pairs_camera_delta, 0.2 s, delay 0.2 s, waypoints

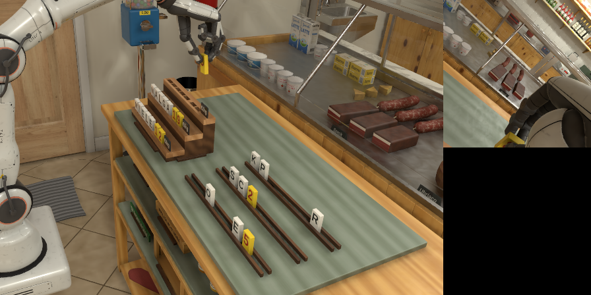R -52 -267 1350, 14 86 49, 88 -34 34, 7, tips 21 51 176, 33 79 177, 9 79 177, -15 60 80, -31 59 72. Base. Camera 784, 6 -86 -51

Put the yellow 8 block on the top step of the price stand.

position x=-16 y=+62 z=+71 rotation rx=+1.6 ry=-0.2 rz=+0.0 grip=-7 thumb thumb_x=+1 thumb_y=+17 thumb_z=-5 index index_x=-1 index_y=-7 index_z=-3 middle middle_x=-1 middle_y=-8 middle_z=-4 ring ring_x=+0 ring_y=+0 ring_z=+0 little little_x=+1 little_y=+0 little_z=+0 | base forward=+0 left=+0 turn_left=+0.0
